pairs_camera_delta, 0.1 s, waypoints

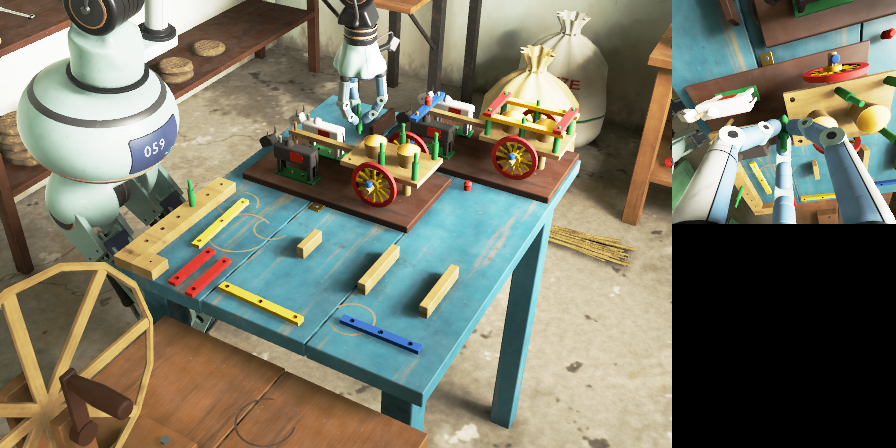R 43 -205 1504, 0 81 58, 28 56 -78, 8, tips 0 -12 146, 10 6 147, -11 6 147. Base. Camera 849, -1 -81 -58

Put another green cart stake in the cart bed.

position x=+19 y=-3 z=+4 rotation rx=-0.2 ry=-2.1 rz=-2.2 grip=-8 thumb thumb_x=+0 thumb_y=+4 thumb_z=-2 index index_x=-6 index_y=-3 index_z=-3 middle middle_x=+5 middle_y=-2 middle_z=-2 | base forward=+0 left=+0 turn_left=+0.0
